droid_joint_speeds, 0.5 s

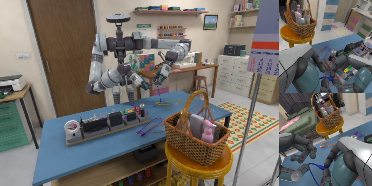R joints 51 14 -38 110 35 -72 79, 676 162 190, -9 79 -60, 97 -7 -23, 0, tips 24 45 133, 28 70 136, 9 56 79. L joints 99 65 -90 108 94 -41 52, 684 193 224, -21 -62 -75, -97 8 21, 9, tips 24 -37 133, 26 -79 135, 9 -55 93. Torso joints 518. Base. Camera 1792 -116 576, -92 16 -35, 19 98 -4

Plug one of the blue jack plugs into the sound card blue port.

[0.00, 0.00, 0.00, 0.00, 0.00, 0.00, 0.00, 1.00, 0.000, 0.000, 0.000, 0.000, 0.000, 0.000, 0.000, 0.000, 0.000, -0.03, -0.01, -0.03, 0.07, -0.24, 0.08, 0.23, 0.92, 0.000, 0.000, 0.000, 0.000, 0.000, 0.000, 0.000, 0.000, 0.000, 0.000, 0.000, 0.000, 0.000]
